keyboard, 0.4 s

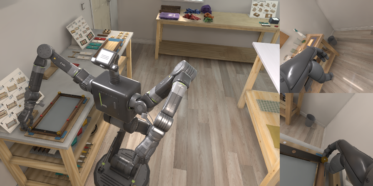R -731 1059 963, 0 100 -1, -42 -1 -91, 13, tips 5 32 122, 24 59 125, 9 63 125, -10 41 58, -21 40 53. L 21 848 574, 0 100 0, 75 0 66, 46, tips 15 -16 124, 24 -77 125, 6 -77 125, -10 -40 66, -22 -39 60. Base. Camera 1119, 1 62 79, 100 -1 0

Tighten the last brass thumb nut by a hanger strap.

R> d1 e2 x13 thumb -1 0 0 index 0 -2 -1 middle 0 0 -1 ring 0 1 -1 little -1 2 -2
